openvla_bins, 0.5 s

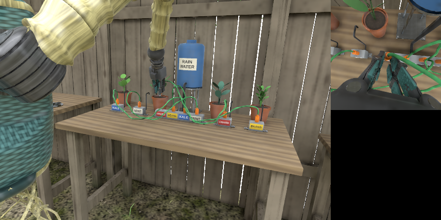R -34 -117 1254, 5 76 65, 84 31 -44, 17. Camera 377, 3 -97 -25

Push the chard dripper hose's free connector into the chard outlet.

135 169 143 132 110 91 0
